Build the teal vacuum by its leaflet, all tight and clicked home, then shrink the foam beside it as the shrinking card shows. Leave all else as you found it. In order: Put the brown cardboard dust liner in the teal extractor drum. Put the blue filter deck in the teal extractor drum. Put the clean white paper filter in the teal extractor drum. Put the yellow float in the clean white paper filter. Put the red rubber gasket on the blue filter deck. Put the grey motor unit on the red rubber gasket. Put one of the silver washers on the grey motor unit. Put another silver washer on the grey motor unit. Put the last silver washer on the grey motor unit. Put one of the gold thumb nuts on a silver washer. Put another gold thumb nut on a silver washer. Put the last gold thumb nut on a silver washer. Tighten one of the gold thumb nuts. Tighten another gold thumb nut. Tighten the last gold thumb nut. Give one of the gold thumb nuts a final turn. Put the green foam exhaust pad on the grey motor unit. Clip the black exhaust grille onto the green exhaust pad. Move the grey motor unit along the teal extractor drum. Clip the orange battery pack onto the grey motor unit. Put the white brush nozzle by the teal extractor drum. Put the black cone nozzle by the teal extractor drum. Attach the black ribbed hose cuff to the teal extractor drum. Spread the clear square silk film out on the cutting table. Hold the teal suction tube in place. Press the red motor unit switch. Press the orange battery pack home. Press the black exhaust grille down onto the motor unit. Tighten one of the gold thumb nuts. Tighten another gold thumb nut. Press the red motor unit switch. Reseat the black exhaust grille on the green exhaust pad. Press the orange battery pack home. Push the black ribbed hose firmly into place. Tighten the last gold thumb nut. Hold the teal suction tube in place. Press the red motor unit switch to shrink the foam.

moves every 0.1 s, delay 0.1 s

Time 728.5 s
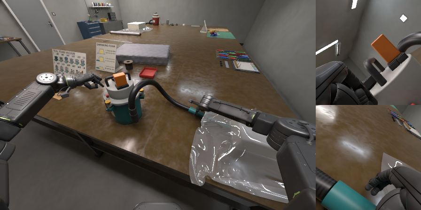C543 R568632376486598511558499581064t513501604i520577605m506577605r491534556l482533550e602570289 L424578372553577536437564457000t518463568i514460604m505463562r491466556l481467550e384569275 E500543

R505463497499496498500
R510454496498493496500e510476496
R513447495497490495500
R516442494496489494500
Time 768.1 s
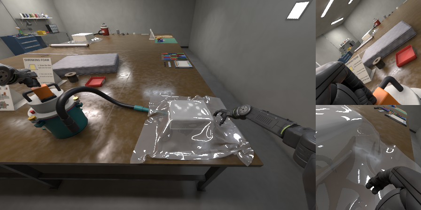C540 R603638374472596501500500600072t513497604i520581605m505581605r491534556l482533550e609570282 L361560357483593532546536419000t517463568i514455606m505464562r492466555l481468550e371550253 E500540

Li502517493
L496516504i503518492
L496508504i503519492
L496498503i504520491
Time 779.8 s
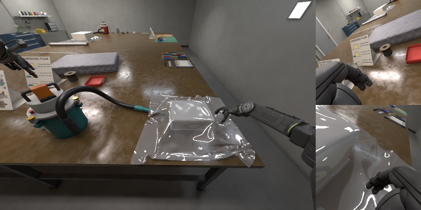C540 R604630372473596500500500600072t513497604i520581605m505581605r491534556l482533550e612566278 L357549368503596528571517432060t513496605i520424606m505423605r492466555l482467550e382540270 E500540

R491446488504498497500 L578484490494528504500t500487500i500510500m500512500
R486438484506496495500 L578489491494528504500t500494500i500512500m500505500e502490499
R483434479507495494500 L578493490494528504500t500497500i500510500m500505500e504484499
R482433477508495493500e515476472 L579495490494528504500t500497500i500505500m500504500e507479502
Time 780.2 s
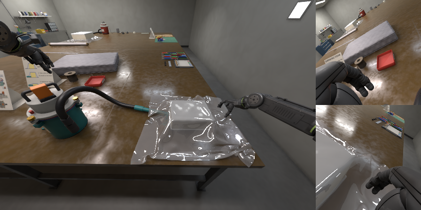C540 R601611369477597505498495600072t513497604i520581605m505581605r491534556l482533550e618558272 L383543365505598520545516412038t513485605i520435606m505435606r492466555l482467550e380539268 E500540

R481432477508495493500 L580497490493529504500t500497499i500501499m500503499e510476504
R481432477508495493500 L579498490493529503500t500500499i500501500m500501500e512478508
R481432477507495493500 L579498490494528503500t500499500i500502500m500501500e515477511
R481432477507495494500 L579498490494528503500t500494499i500505499m500504499r500500499l500500499e518479515
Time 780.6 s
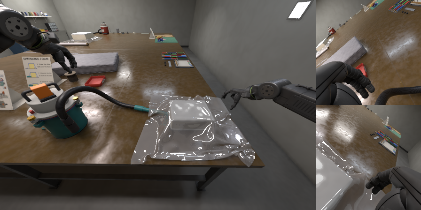C540 R595588362485598513491485599072t513497604i520581605m505581605r491534556l482533550e623550262 L409543362505599511513511401033t513484604i520438605m505438605r492466555l482467550e383531269 E500540

R480432477508495494500 L579498490494528504500t500501500i501500500m500501500l500501500e522481520
R481432476508494493500 L579498490494528504500t499500500i500499500r500500501l501500500e525483524
R481433477508494493500 L579498490494528504500t500502501r500500501l501500500e529481524
R485448482506496495500 L561499492495522503500m500499500e525482518
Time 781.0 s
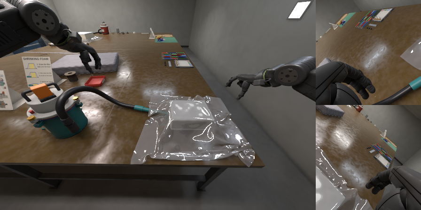C540 R589565355492597522484477596072t513497604i520581605m505581605r491534556l482533550e625546256 L436542359502600503481504402030t512482604i520440605m505440605r492466555l482467550e389525274 E500540

R491470489503498497500 L535499495e516488510
L514499497
L503499498500502499500
hold
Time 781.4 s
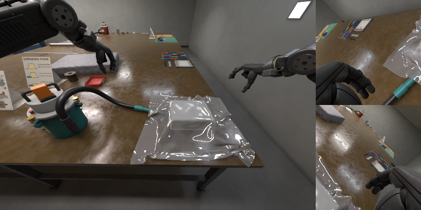C540 R586555352495597526481474595072t513497604i520581605m505581605r491534556l482533550e624544255 L448542357499600500466500406031t513482605i520439605m505439605r492466556l483467550e395520279 E500540

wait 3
R499499498
L499500499
hold
hold
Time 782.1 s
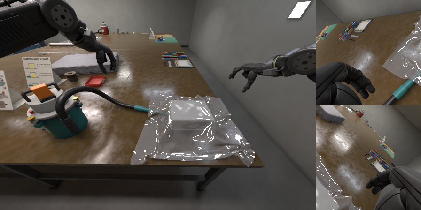C540 R586555351495597526481474595072t513497604i520581605m505581605r491534556l482533550e625544255 L448542357500600500465500406031t513482605i520439605m505439605r492466556l483467550e395520279 E500540

hold
B500501500
B501506500
B503513500
B504522500
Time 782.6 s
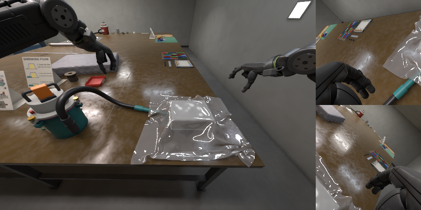C540 R585555351495597526481474595072t513497604i520581605m505581605r491534556l482533550e624544255 L448542357500600500466500406031t513482605i520439605m505439605r492466556l483467550e394520279 E500540

B506530500
B507538500
B509545500
B510551500
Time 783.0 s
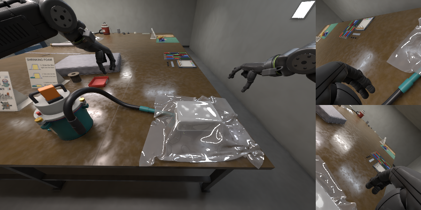C540 R585555352495597525481474595072t513497604i520581605m505581605r491534556l482533550e621544256 L448542357500600500466500406031t513482605i520439605m505439605r492466556l483467550e392520279 E500540

B511556500
B512560500
B512564499
B513567499
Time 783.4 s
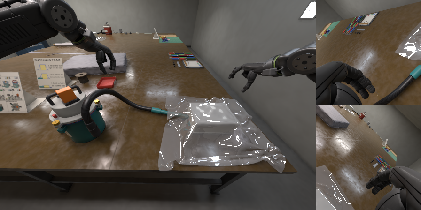C540 R585555352495597526481474595072t513497604i520581605m505581605r491534556l482533550e624544255 L448542357500600500466500406031t513482605i520439605m505439605r492466556l483467550e395520279 E500540

B513568500
B513568500
B513568500
B513566500
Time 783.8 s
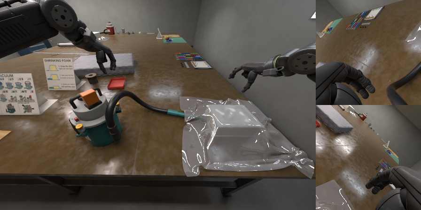C540 R586555351495597525481474595072t513497604i520581605m505581605r491534556l482533550e625544255 L448542357500600500465500406031t513482605i520439605m505439605r492466556l483467550e396520279 E500540

B512563500
B511559500
B511555500
B510549500
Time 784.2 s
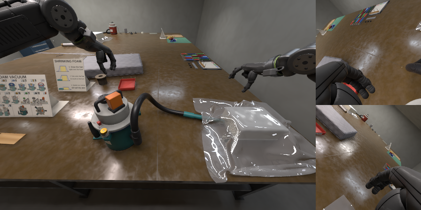C540 R586555351495597525481474595072t513497604i520581605m505581605r491534556l482533550e622544255 L448542357500600500465500406031t513482605i520439605m505439605r492466556l483467550e393520279 E500540

B508542500
B507535500
B505528500
B504520500
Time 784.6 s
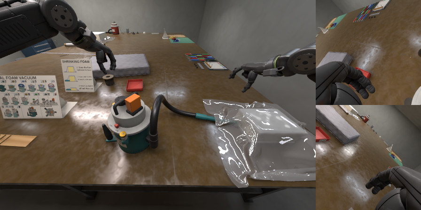C540 R586555351495597525481474595072t513497604i520581605m505581605r491534556l482533550e624544255 L449542357500600500465500406031t513482605i520439605m505439605r492466556l483467550e395520279 E500540

B502511500
hold
hold
hold
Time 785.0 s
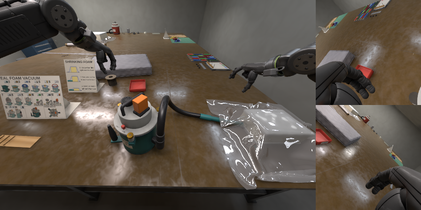C540 R586555351495597525481474595072t513497604i520581605m505581605r491534556l482533550e626544254 L449542357500600500465500406031t513482605i520439605m505439605r492466556l483467550e397520278 E500540

hold
L497500499
hold
hold
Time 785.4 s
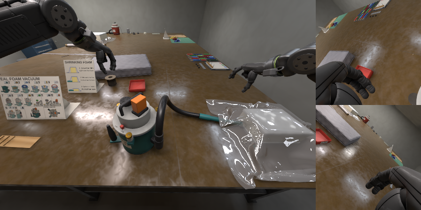C540 R586555351495597525481474595072t513497604i520581605m505581605r491534556l482533550e624544255 L448542357500600500465500406031t513482605i520439605m505439605r492466556l483467550e395520279 E500540

hold
hold
L499525499
L499551499
